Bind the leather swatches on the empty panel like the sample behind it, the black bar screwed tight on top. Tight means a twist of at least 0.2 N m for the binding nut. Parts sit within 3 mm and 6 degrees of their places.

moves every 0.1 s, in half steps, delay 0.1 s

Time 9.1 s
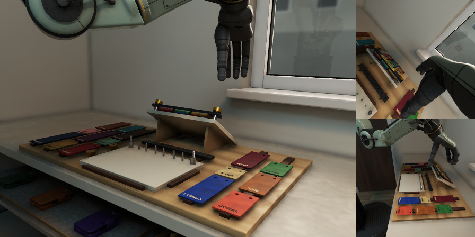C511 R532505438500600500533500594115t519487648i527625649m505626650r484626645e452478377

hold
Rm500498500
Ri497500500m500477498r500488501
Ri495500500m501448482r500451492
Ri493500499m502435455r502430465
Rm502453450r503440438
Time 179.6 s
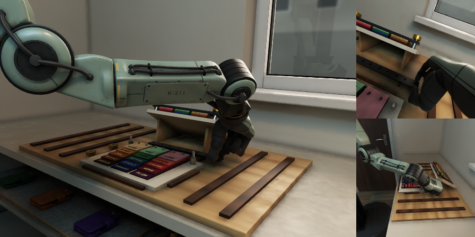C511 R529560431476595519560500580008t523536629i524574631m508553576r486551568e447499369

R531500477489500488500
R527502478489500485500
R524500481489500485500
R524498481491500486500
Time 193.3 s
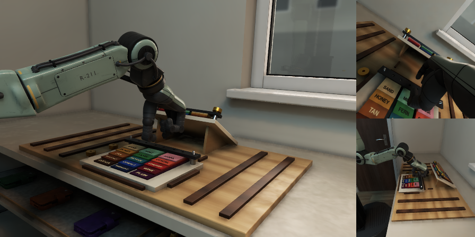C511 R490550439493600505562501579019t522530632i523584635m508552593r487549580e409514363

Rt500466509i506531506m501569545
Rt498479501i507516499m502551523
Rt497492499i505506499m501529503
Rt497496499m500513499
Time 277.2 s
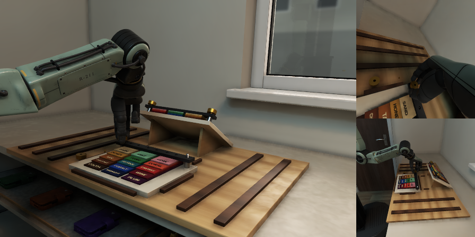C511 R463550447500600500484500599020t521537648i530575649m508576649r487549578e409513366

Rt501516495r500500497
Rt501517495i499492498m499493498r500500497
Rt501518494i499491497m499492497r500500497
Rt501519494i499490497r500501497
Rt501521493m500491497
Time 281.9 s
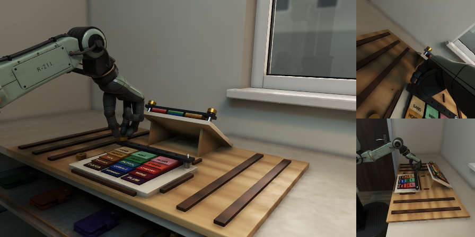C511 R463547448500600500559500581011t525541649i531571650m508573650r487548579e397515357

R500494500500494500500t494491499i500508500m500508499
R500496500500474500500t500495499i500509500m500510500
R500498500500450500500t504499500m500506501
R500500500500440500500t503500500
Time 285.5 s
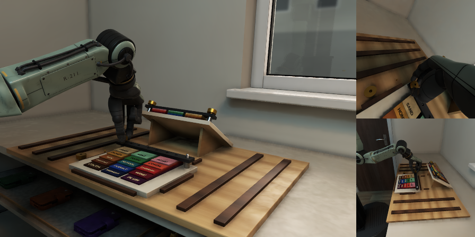C511 R463550447500600500512500599015t515540647i531574649m508575649r486551567e403514362

R499500501500536500500
R499500501499532499500
R499500501499526499500t513529489m499486494
hold
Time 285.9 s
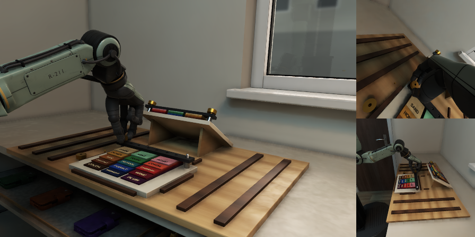C511 R463550448500600500537500593014t512541646i531573649m508575649r486551567e399515359

R499500501500504500500t516529489
R499500501500502500500
Rt515529488i497486495m500489495
R499500501i497484494m501493497
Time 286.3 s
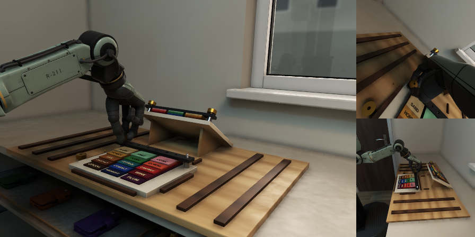C511 R464550447500600500541500591012t516541647i531576649m507569647r486551567e398515358

hold
hold
Rt513529488i496482493
Rt511524491i497484495m500495498
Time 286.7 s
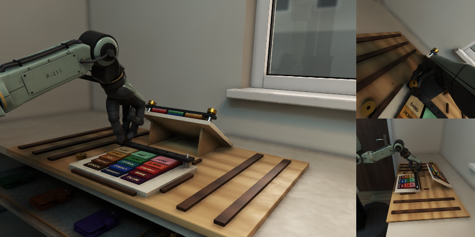C511 R464550447500600500541500591012t517542647i532576649m508569647r486551567e398515358

Rt505511497i498493498m500498499
Rt499500500i501500500m500501500
R495500503t500499500i500501500
Rm500501500
Rt501500500i500501500m500501500
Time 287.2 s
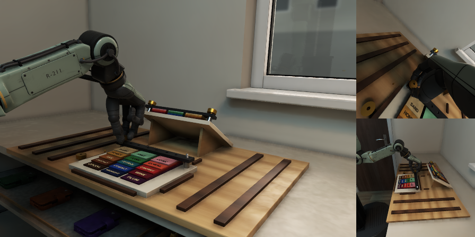C511 R464550447500600500541500591016t515539647i532578650m508571647r486551567e398515358

R496500502500498500500t501499500i500502500m500502500
Rt502497500i500504500m500504500
Rt502497499i500503500m500504500
Ri500501500
Ri500498500
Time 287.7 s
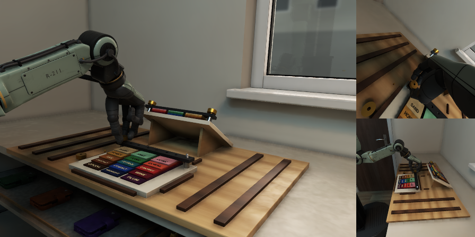C511 R464550448500600500540500592023t517536647i532581650m508575647r486551567e398515358

Rt500499500r500499502
Rt501498501i499499500m500502501r500498506
Rt502497502m500503502r500499506
Rr500499507
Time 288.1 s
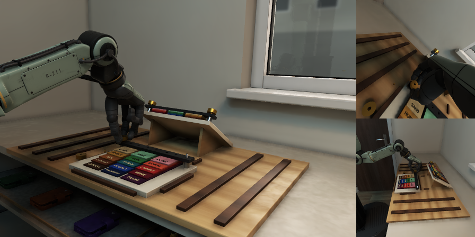C511 R464550448500600500540500592024t517535647i532579650m508576648r487550570e398515358

Rt502498501r500499507
R499492501t501500500
R500480503t501506499i499498500m500498500r500499502
R508468515t500500501i500501500m501501500r500500501
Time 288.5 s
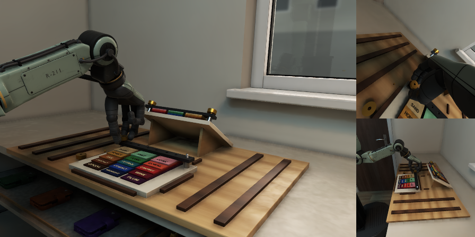C511 R464549448500600500540500592028t519532648i531580650m508579649r487549578e398515358

R514462526500496500500t500505499i500498499m500498499r500500499
R491468510499488501500t500498500i501500500m500501500r500500501
R454478486499480501500t500499500i500500501
R424488462500474500500
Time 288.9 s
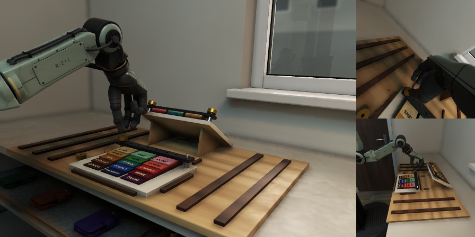C511 R464542451500600500536500593023t520536648i531578649m508578649r487549579e402515362

R410496450500472500500
R417512448500474500500
R433530452500476503500
R455542460500482503500
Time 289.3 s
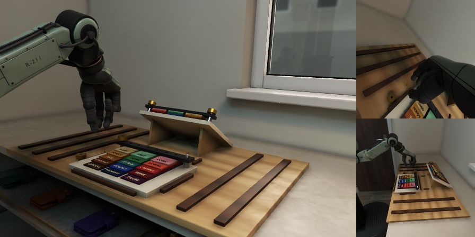C511 R447541441501600500517500599026t519533648i531579650m508579649r487548580e392515352

R473544471499488501500
R483540480
R492530488500498500500
R497520495
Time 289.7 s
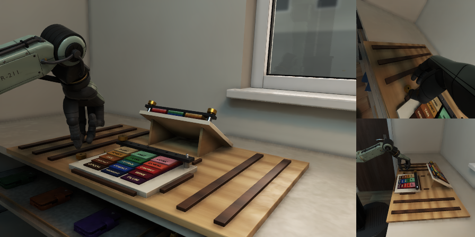C511 R439550434500600500507500600026t519533648i531579650m508579649r487548580e384515344

R499510499
R500504500
hold
hold
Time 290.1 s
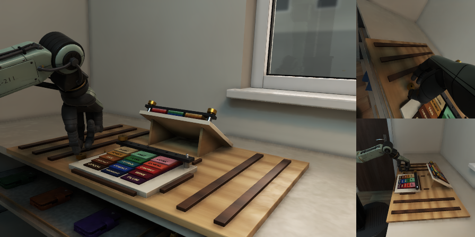C511 R439553433500600500507500600026t519533648i531579650m508579649r487548580e383514343

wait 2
R500506503
R499512507
R499514504
R500514500
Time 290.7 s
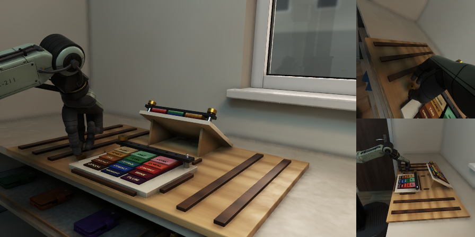C511 R439555434500600500507500600026t519533648i531579650m508579649r487548580e383514343

hold
R500502500
hold
Rt500503500i500495499m500498500
Rt500504500i500494499m500496500
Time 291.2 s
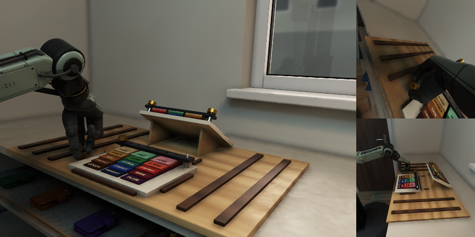C511 R439556434500600500507500600026t519533648i531579650m508579649r487548580e383514343

Rt500504501i500494500
Rt500504500m500496500
Rt500502499i499500500m501500500r500500499
Rt500504498i500499499m500500499r500500497
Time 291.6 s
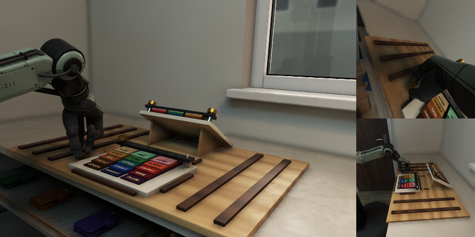C511 R439556434500600500507500600017t520537649i531573650m508574649r487548580e383514343

Rt500502499i500500499m500501500r500500496
Rt500503500i500498500m500498500
Rr500501497
hold
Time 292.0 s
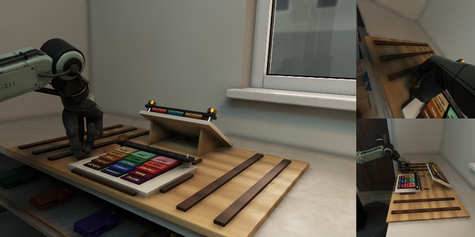C511 R439556434500600500507500600015t520539648i530573650m508574649r487548576e383514343

Rt500503499r500501498
R499502501i500498499
hold
R493502502t500504499m500499500
R489502504r500500499
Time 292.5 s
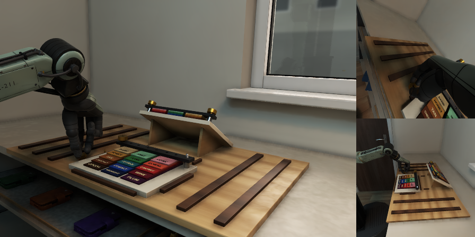C511 R438556434500600500507500600014t519539648i530571649m508573649r487550573e383514343

R489502504t501504499i500499500
R492502503r500500498
Rm500499500
hold
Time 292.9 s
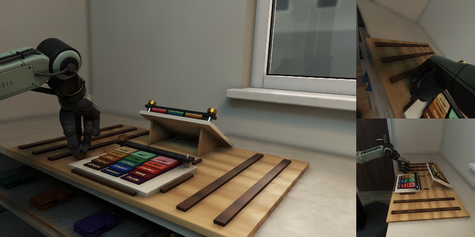C511 R437556435500600500507500600011t519541647i530570649m508572649r487550572e383514342

hold
Rt501501500i500501500
Rt500497501i500504501m500503501r500499503
Rt500493501i500508501m500506501r500499507
Rt500491501i500509501m500507501
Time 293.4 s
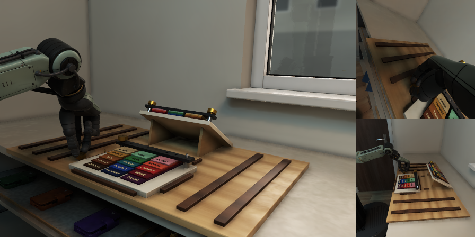C511 R436556435500600500507500600013t519540648i530572650m508574650r487549573e383514342

Rt500492501m500505500r500500505
hold
Rt500498500
Rt500501500
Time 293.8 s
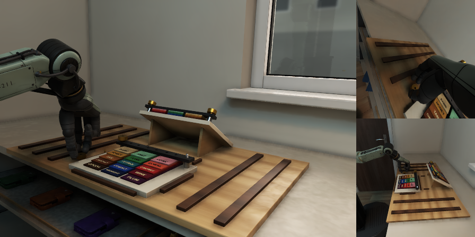C511 R436557435500600500507500600029t519531649i530580650m508580650r487549579e383514342

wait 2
R500498500
Re501508501
Re503520503
R500498500e504528504
Re505534507
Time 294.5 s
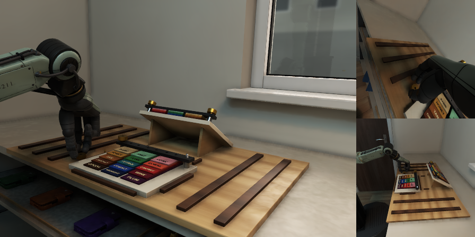C511 R436556435500600500507500600028t519533649i530580650m508580650r487549579e383516342

Re506536508
R500500500e508538509
Re508536509
Re508532509
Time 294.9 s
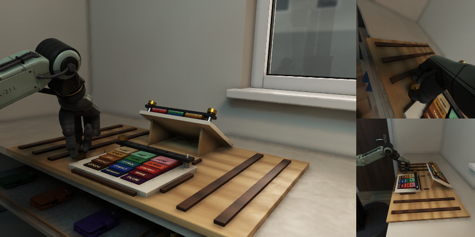C511 R436556435500600500507500600028t519533649i530580650m508580650r487549579e384524343

R500502500e506526508
Re506518505
hold
hold
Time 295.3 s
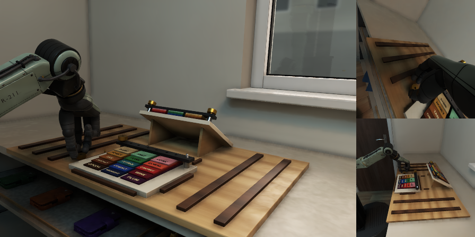C511 R436557435500600500507500600028t519533649i530580650m508580650r487549579e386530345

hold
hold
R500496500500504500500t500498500i500502500m500502500
R500492500500506500500t500497500i500503500m500503500
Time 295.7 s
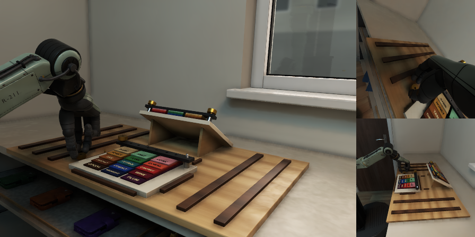C511 R436556435500600500507500600028t519533649i530580650m508580650r487549579e386530345

R500490500500512500500
R501490499500516500500
R504492498500518500500
R506494500500518500500
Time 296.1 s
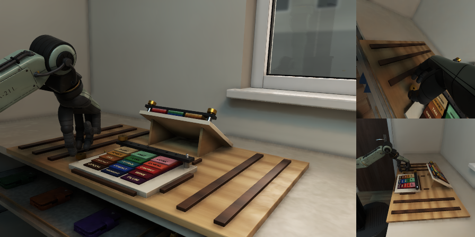C511 R437554435500600500517500599034t519530649i530583650m508583650r487549579e385530344

R504496498500514500500
R505498497500510500500
hold
R503500500500502500500
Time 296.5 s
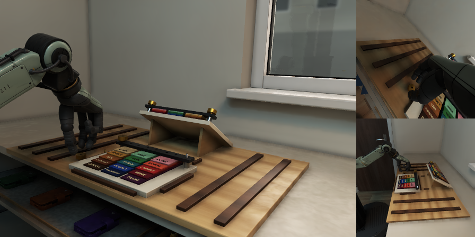C511 R438553434500600500527500596034t519530649i530583650m508583650r487549579e385530343

R503500500
hold
hold
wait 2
R500508500
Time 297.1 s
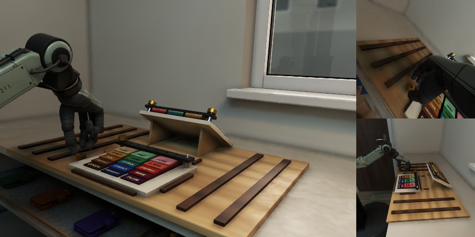C511 R438553434500600500527500596034t519530649i530583650m508583650r487549579e385530343

R500516500
R500518500
R500516500
R500514500
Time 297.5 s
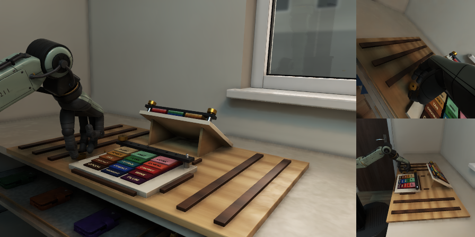C511 R438557434500600500527500596034t519530649i530583650m508583650r487549579e384529342

R500510500
hold
hold
Rt500503500i500497500m500498500
Rt500507500i500494500m500495500
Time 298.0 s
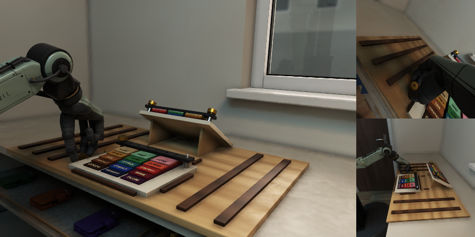C511 R438558434500600500527500596034t519530649i530583650m508583650r487549579e383529341

Ri500494500m500495500
Rt500506500i500494500m500495500
Rt500502499i500498499m500499499
Rt501505498i500497499m500498499r500500499
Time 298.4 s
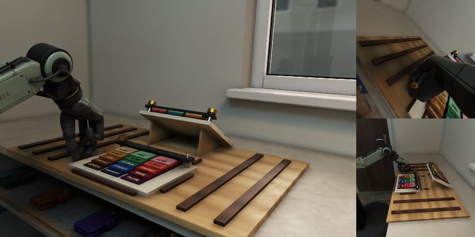C511 R438558434500600500527500596021t519536649i531576650m508577650r487549579e383529341

Rt501509497i500496498m500497498r500500496
Rt501506498i500498499m500498499
Rr500500496
Rt500507499i499498500r500500497
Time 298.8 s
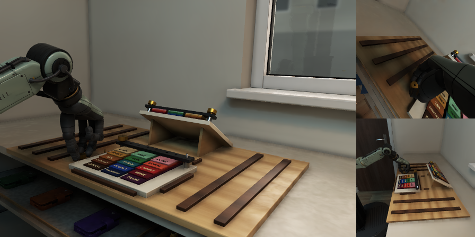C511 R438558434500600500527500596019t520537648i531575649m508576649r487549576e383529341

Rr500500497
Rm500498500r500501497
R501494501t501508498i500496499r500501497
R501488501t501509497m500497499r500501497
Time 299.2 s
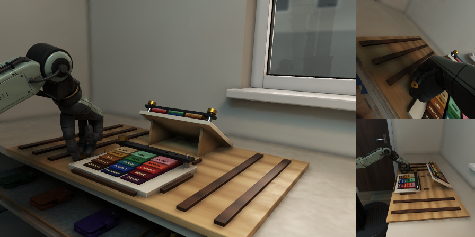C511 R438558434500600500527500596019t519538648i530575650m508576649r487549572e383529341

R500478500t501510497i499495498m499496498r500501497
R500468500
R500456500t501511497i499493498m500495498r500501498
R507446498m500495499r500501499
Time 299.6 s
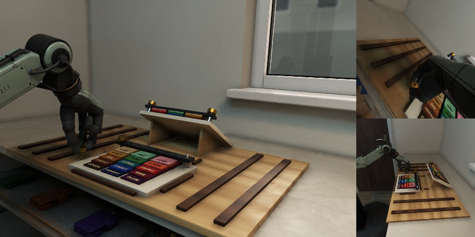C511 R438552434500600500527500596017t519539648i530575649m508576649r487550569e385530343

R532450491500494500500
R559464485499488501500
R582480479499484501500
R595494477500480500500
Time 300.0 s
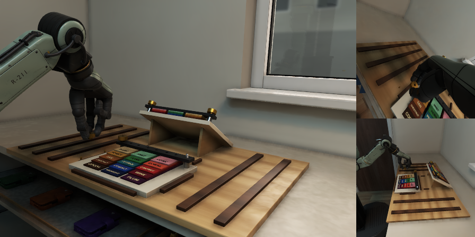C511 R447543432500600500521500598017t519538648i531574649m508575649r487551568e390530350

R598500474500476500500
R597500471499474499500
R598500474499474499500
R598500474499474499500
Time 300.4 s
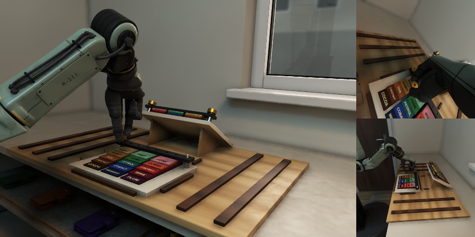C511 R469543426500600500503500600017t519538648i531574649m508575649r487551568e406529360

R598498474499474499500
R596498476500476500500
R589500477500480500500
R581500478499484499500
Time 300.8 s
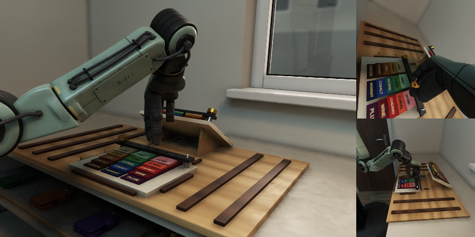C511 R490543421499600501483499599017t519538648i531574649m508575649r487551568e426524365

R567498482499488499500
R553498485499494499500
R539498489
R527498494
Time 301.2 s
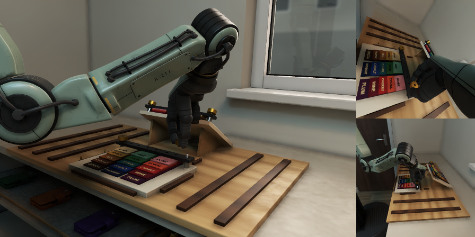C511 R504543417499600500476500597017t519538648i531574649m508575649r487551568e440518366

R517500496
hold
R501500499
R500500500
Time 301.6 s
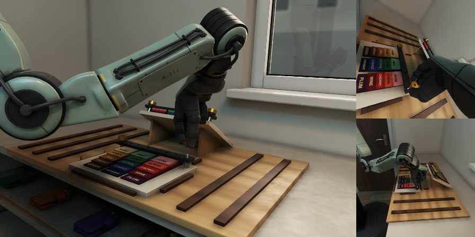C511 R507543416500600500476500597017t519538648i531574649m508575649r487551568e443516366

R500500500500498500500
hold
hold
R499504499
R497510500
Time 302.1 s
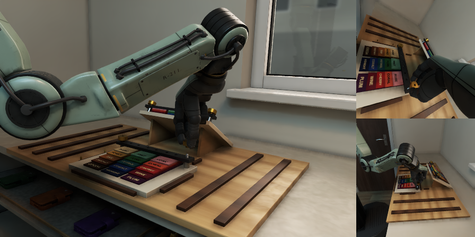C511 R508543416500600500475500597017t519538648i531574649m508575649r487551568e443516367

R496512499
R497512497
R499510499
R500508500
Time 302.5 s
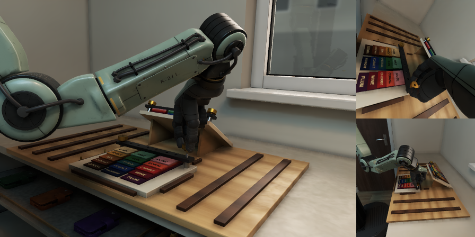C511 R507545416500600500475500597017t519538648i531574649m508575649r487551568e442517366

R500506500
R500506500
R500506500
R500508500
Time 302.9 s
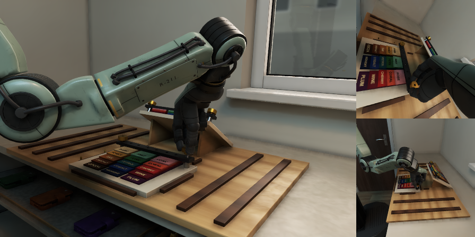C511 R507547416500600500475500597017t519538648i531574649m508575649r487551568e441517366

R500508500
R500504500
hold
hold
